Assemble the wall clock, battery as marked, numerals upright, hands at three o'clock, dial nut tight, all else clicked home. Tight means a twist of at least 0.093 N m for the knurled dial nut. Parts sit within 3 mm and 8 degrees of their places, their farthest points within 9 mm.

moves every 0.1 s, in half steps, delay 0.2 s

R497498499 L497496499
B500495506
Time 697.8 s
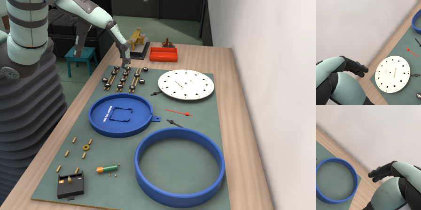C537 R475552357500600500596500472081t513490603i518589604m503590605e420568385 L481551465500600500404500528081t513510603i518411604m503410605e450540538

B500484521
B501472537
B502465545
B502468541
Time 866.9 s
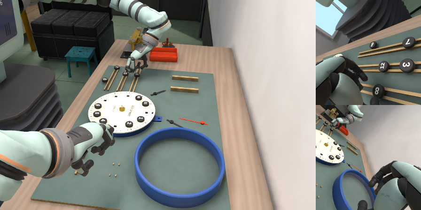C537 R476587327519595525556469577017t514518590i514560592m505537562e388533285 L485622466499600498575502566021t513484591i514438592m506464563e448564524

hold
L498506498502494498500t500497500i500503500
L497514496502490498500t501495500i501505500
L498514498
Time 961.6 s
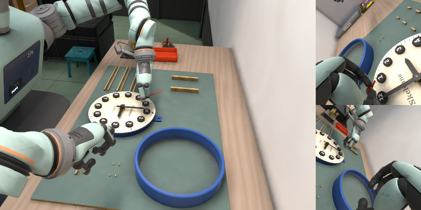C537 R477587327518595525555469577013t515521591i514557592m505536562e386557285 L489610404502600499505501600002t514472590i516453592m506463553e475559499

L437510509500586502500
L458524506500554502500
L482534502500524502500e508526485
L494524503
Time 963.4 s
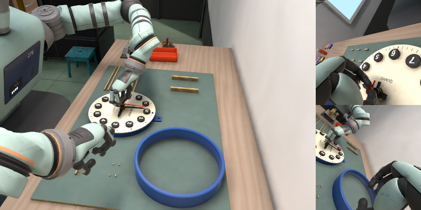C537 R477587327518595525555469577013t515521591i514557592m505536562e386558285 L476617406500600497561502579002t514472590i516453592m506463553e478570495

L498502502
L498506502
hold
hold
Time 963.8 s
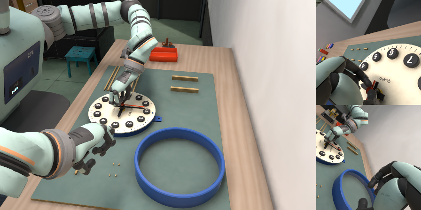C537 R477587327518595525555469577013t515521591i514557592m505536562e386558285 L475618406501600496561502579002t514472590i516453592m506463553e478571496

hold
Lt500497499i500503499
Lt501500500i500501500
Lt500501500i500499500
Lt500502500i500498500
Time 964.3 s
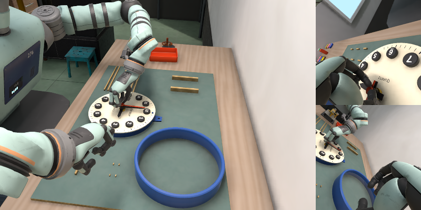C537 R477587327518595525555469577013t515521591i514557592m505536562e386558285 L475618406501600496561502579002t514472590i515453592m506463553e478571496

Lt500503500i500497500
Lt500503500i500497500
Lt499505500i499493500m500501503
Lt500503500m500501506
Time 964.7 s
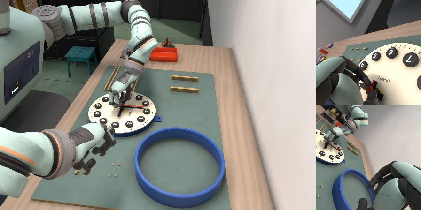C537 R477587327518595525555469577013t515521591i514557592m505536562e386558285 L475618406501600496561502579006t515475590i515450592m506463553e478571496

Lm500501506
Lm500500505
Lm500500504
hold
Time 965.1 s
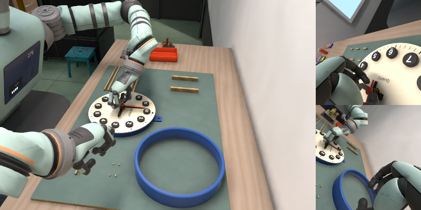C537 R477587327518595525555469577013t515521591i514557592m505536562e386558285 L475618406501600496561502579011t514478590i515444592m506464559e478571496

L498494502
L498488502
L498488502500490500500
L498492502500474500500
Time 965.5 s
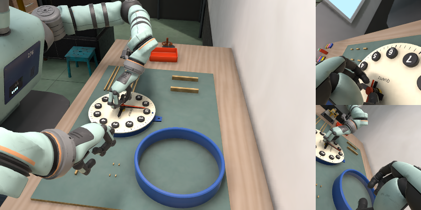C537 R477587327518595525555469577013t515521591i514557592m505536562e386558285 L475618406501600496561502579012t515478590i515444592m506464562e478570496

L498496502500452500500
L500498502500428500500
L498498502500416500500
L498496502498410502500
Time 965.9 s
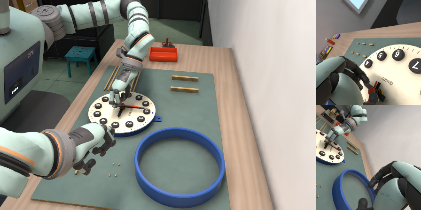C537 R477587327518595525555469577013t515521591i514557592m505536562e386558285 L476617406502600497537502593012t515478590i514444592m506464562e475565501

L498496502498406502500
L498498502498404500500
L500498500498404500500
L502496500498402500500
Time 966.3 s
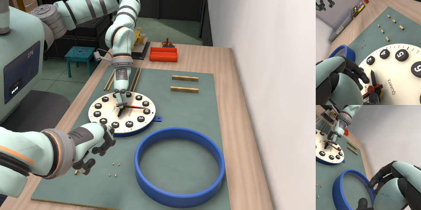C537 R476587327518595525555469577013t515521591i514557592m505536562e386558285 L476617406502600499469501595012t515478590i514444592m506464562e473554500

L500496502498406498500e509454418
L500496502498410498500
L500496502500424498500
L500496502500444498500
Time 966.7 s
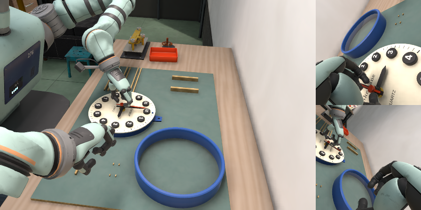C537 R477587327518595525555469577013t515521591i514557592m505536562e386558285 L476617406503600499414503552012t515478590i514444592m506464562e474545484

L500498502500464500500
L498500502
L498502502
L498502502
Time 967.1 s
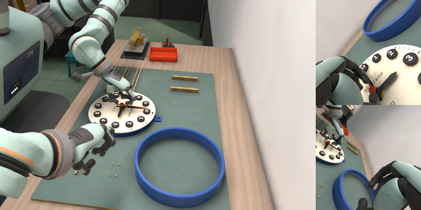C537 R477587327518595525555469577013t515521591i514557592m505536562e386558285 L476617406503600499402503517012t515478590i514444592m506464562e473540474

hold
L498500500
L498500500
L498500502
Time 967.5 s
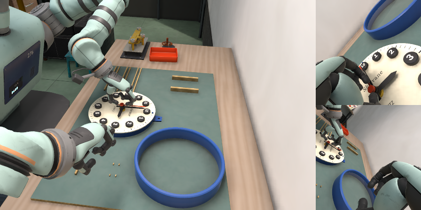C537 R477587327518595525555469577013t515521591i514557592m505536562e386558285 L476618406503600499402503517012t515478590i514444592m506464562e473541474

hold
Lt500499501
Li500499500
L498500502500502500500
L498500502500508500500
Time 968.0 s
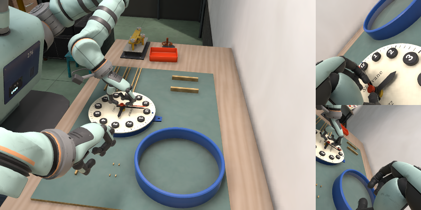C537 R477587327518595525555469577013t515521591i514557592m505536562e386558285 L476618406503600499402503517011t515478590i515444592m506464562e473541474

L498500502500512500500
L498500502500512500500t499500500
L498500502500510500500i499500500
R498496502
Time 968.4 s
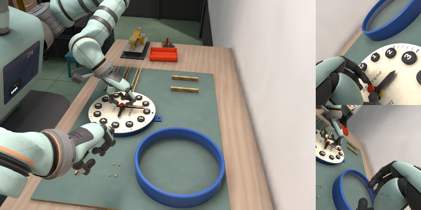C537 R477587327518595525555469577013t515521591i514557592m505536562e386558285 L476618406503600499403504523011t515477591i515443591m506464562e473542476

hold
hold
L499502504t500501500
L498504502
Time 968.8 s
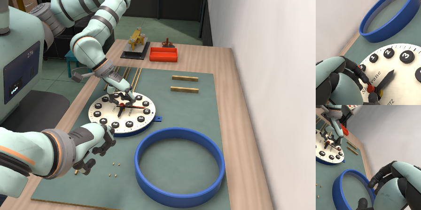C537 R477587327518595525555469577013t515521591i514557592m505536562e386558285 L476618406503600499404504526011t514477590i514443591m506464562e474542477

L498506502i499500501
L498508502
L499510504t501501501
L499512504
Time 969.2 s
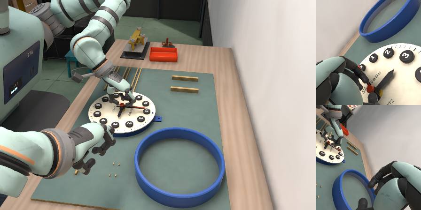C537 R476587327518595525555469577013t515521591i514557592m505536562e386557285 L476618406504600499404504526011t514478590i514443591m506464562e474543477

Lt501501502
hold
hold
Li500500502
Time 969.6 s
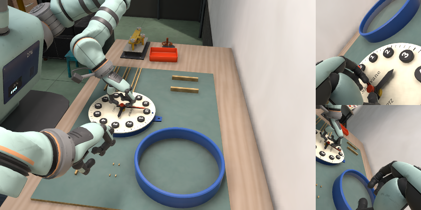C537 R476587327518595525555469577013t515521591i514557592m505536562e386557285 L476618406504600499404504526011t514478590i514443591m506464562e474543477

L498508502t501502502i499499502
L498500502t501502503
L498490502
L498480502i499498502
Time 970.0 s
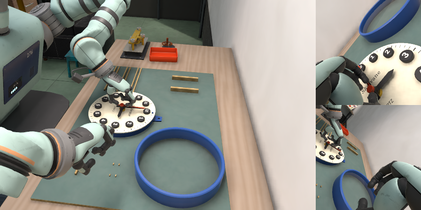C537 R477587327518595525555469577013t515521591i514557592m505536562e386557285 L476618406503600499404504526011t514478590i514444592m506464562e474543477

L496472503i500499500
L496466503t499500499i500500499
L496466503t499499498
L498478502
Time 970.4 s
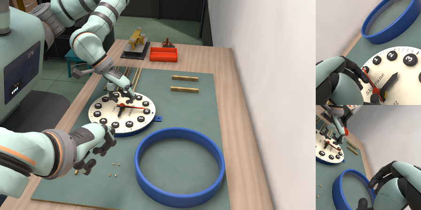C537 R477587327518595525555469577013t515521591i514557592m505536562e386558285 L476613406503600499404504526014t515480592i514442593m506464562e472539478

hold
hold
hold
R498498502 L498500502
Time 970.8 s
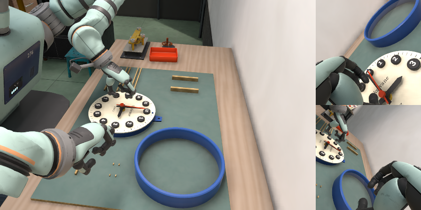C537 R477587327518595525555469577013t515521591i514557592m505536562e386558285 L476611406503600499404503526013t514479591i514443592m506464562e471538479

Re506486501
R498500502e505474503 L498500502e502500498
Re505458503 Le501496496
Re507446505 Le501494496
Re509436507 L498500502e499492494
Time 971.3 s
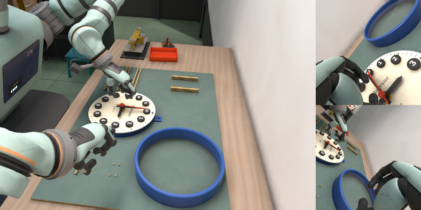C537 R477588327518595525555469577013t515521591i514557592m505536562e386553286 L476611406503600499404503526013t514479591i514443592m506464562e471537479

Re513434508 Le499492494
R498498502e515436508 L498500502e497492496
Re515442508 L498498502e497492496
R496496503e515454508 Le498494498
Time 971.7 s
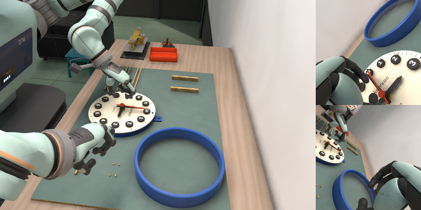C537 R477587327518595525555469577013t515521591i514557592m505536562e387540287 L476611406503600499404503526013t514479591i514443592m506464562e470534477

Re511468507 L498498502e498496498
R498494502 L498496502
hold
hold
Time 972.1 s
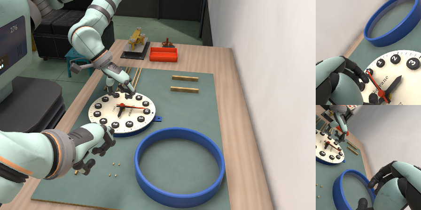C537 R476587327518595525555469577013t515521591i514557592m505536562e388533288 L476611406503600499404503526013t514479591i514443592m506464562e470532477

hold
hold
L498496502
R498494502
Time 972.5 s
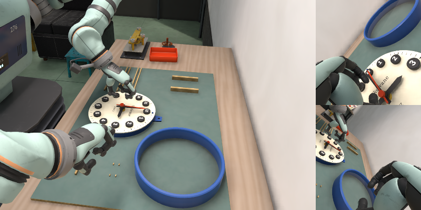C537 R477587327518595525555469577013t515521591i514557592m505536562e388533288 L476611406503600499404503526013t514479591i514443592m506464562e470532477

R509490505501502496500
R529480506505508489500
R549466507507516481500
R570454509509522475500
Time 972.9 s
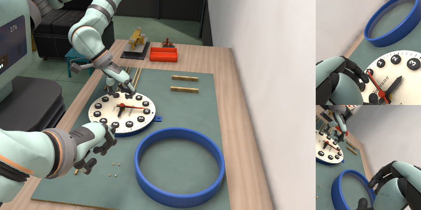C537 R479586327521594526556467576013t515521591i514557592m505536562e389532288 L476611406503600499404503526013t514479591i514443592m506464562e470532477

R586446506510530470500
R597442499510540468500
R600446490510548472500
R598456481511556478500
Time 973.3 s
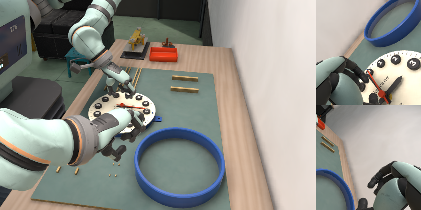C537 R497576328543586526561451562013t515521591i514557592m505536562e396531290 L476611406503600499404503526013t514479591i514443592m506464562e470532477

R589474472511560488500
R572496468508560503500e556512513
R553522473508558517500e554522511
R528550480506554531500e554532511
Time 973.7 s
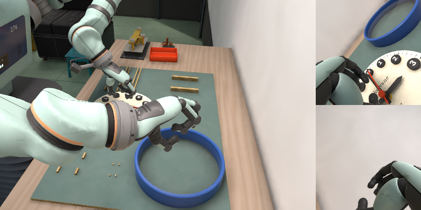C537 R518570322560579510574440529013t515521591i514557592m505536562e407532292 L476611406503600499404503526013t514479591i514443592m506464562e469532477

R507568491506546542500e550536511
R488576504506534548500e546534512
R474574518507522550500e540530509
R465562525507512548500e534530512
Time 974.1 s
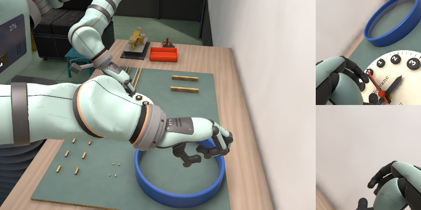C537 R523583318538592496592462496013t515521591i514557592m505536562e417538295 L476611406503600499404503526013t514479591i514443592m506464562e470532477

R463548527505506540500e525526509
R469534522504502530500e519518507
R480518515503500520500e515514506
R491506507
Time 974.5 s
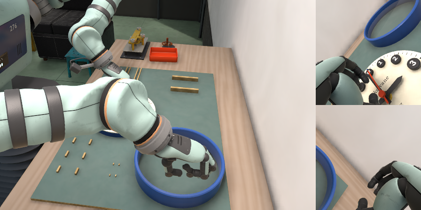C537 R515596323506600499599493486013t515521591i514557592m505536562e421543296 L476611406503600499404503526013t514479591i514443592m506464562e469532477

R497498505500500502500
hold
hold
R498512502t499499500i500501500 L515496492t500501500i500499500
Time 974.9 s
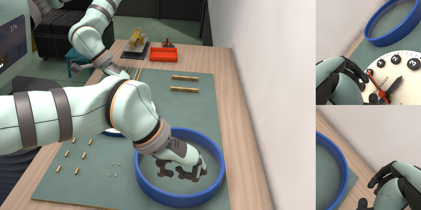C537 R513598324500600500599500486013t515521591i514557592m505536562e422544296 L477611406503600499404503526013t514479591i514443592m506464562e469532477

R498528502t499494500i499507500 L538494481500498500500t499507500i499493499
R498546502t498489501i499512500 L560492470500494502500t499513501i499488499
R498554502t499485506i499516506 L577490461500492502500t499515506i499484506
R498546502t499484510i499517512 L589488456500492500500t499516511i499483513
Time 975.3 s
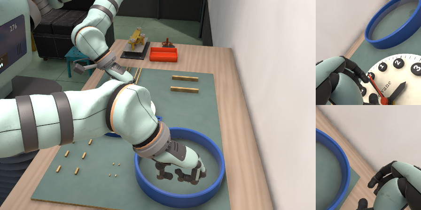C537 R513603324500600500599500486017t514519591i514561592m505536562e423547296 L482610403503600500403503525018t514482591i514439592m506464562e470534475

R498530502t500486511i500511511 L594488453498494500500t500513511i500490511
R498514502i500504506 L596488453498494500500i500496506
Ri500501502 L594490453500492500500i500499502
L587494456498492500500t500501501
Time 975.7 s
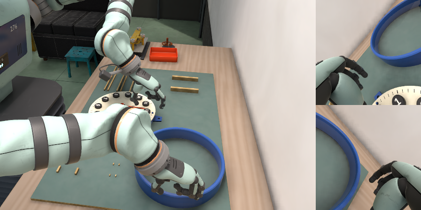C537 R513613324500600500599500486045t513500601i513580603m505536563e424551296 L502609393501600500402501519045t513500602i513421603m506464562e471539466

L574504464498494498500
L543518478498496498500
L515528494
L500518502
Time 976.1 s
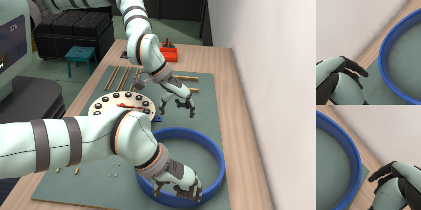C537 R513613324500600500599500486047t513498603i512580605m505536563e424551296 L520609384499600500401499514048t513502604i512420605m506464562e471548455

hold
hold
hold
R496506501 L498506502
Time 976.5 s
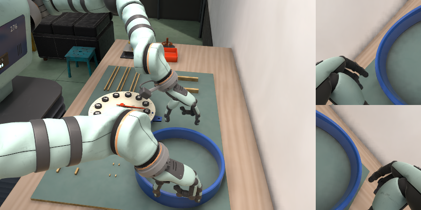C537 R513613324500600500599500486048t513498603i512580605m505536562e424551296 L521613383500600500401500514048t513502604i512420605m506464562e471549455

R496514501502500500500 L500516502
R499516504 L500518500
R499516506 L498518498
R499512508 L495512495
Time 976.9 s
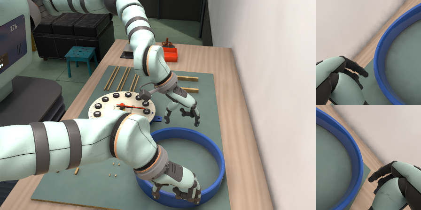C537 R513615324500600501599500486048t513498603i512580605m505536563e424552296 L521615383500600500401500514048t513502604i512420605m506464562e471551454

R500504512 L495506491e493506481
R498500514 L495500491
R498498514 L495496493
R500496512 L497498492
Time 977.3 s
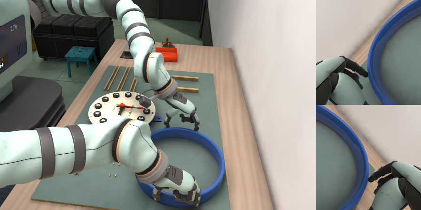C537 R513618325500600501599500486048t513498603i512580605m505536563e425553297 L521618381500600500401500514048t513502604i512420605m506464562e470552451

R502494512 L497496494
L495496497
R499492508500500500500t502500501i502500500 L495494497
R497480508 L496480499t504500501i503500500
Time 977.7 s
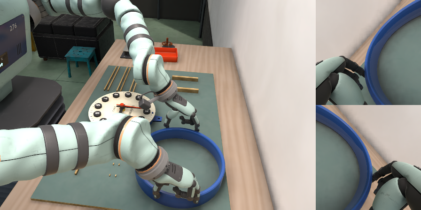C537 R514619327500600501599500486048t511498603i511580604m505536563e426553297 L521618380500600500401500514048t510502603i511420605m506464562e470553450

R497464508t504500501i503500500 L496464499
R497444506 L496446499
R495434509i504500500 L492434501t505499500i503500500
R485434524 L482434515i503500500
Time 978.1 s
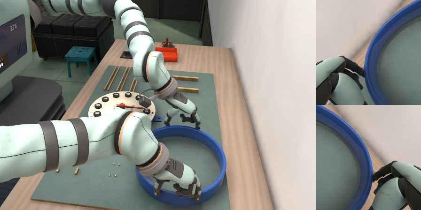C537 R513614327500600500599500486048t510498604i511581604m505536563e425550297 L521614379500600500401500513048t510502604i511419604m506464562e470549451

R473442542t505500500 L470444532t506499500i504500500
R458462562 L454464551t506500500
R446484576i504499501e503482506 L442482566
R442492581t505500499 L439492571
